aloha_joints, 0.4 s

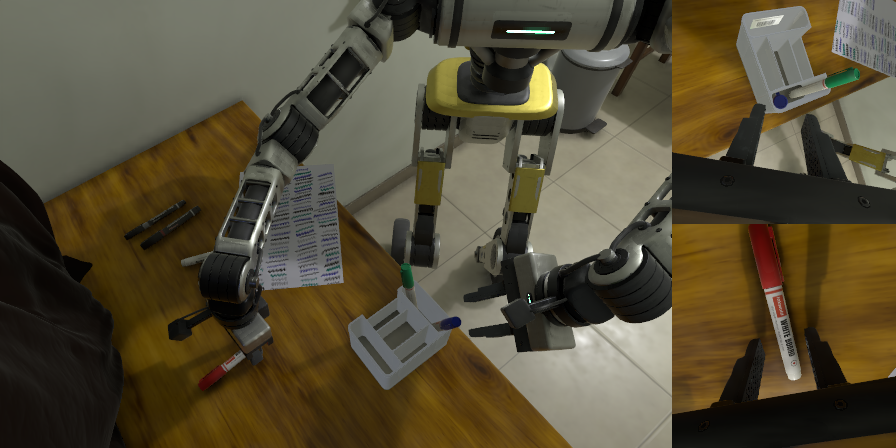R joints 63 35 -39 47 -133 90 40, 593 -416 21, 13 -7 -99, -65 -76 -3, 40. L joints 108 1 -126 49 -17 65 131, 550 -64 162, -11 -57 -81, -95 -19 26, 36. Torso joints 331. Camera 816 -174 766, -54 -15 -83, -15 99 -7
[1.879, 0.025, -2.205, 0.853, -0.299, 1.126, 2.292, 0.33, 1.091, 0.615, -0.679, 0.827, -2.325, 1.573, 0.697, 0.36, 0.331]

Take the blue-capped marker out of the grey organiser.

[1.880, 0.026, -2.205, 0.855, -0.299, 1.125, 2.292, 0.33, 1.098, 0.623, -0.678, 0.850, -2.321, 1.594, 0.706, 0.36, 0.331]
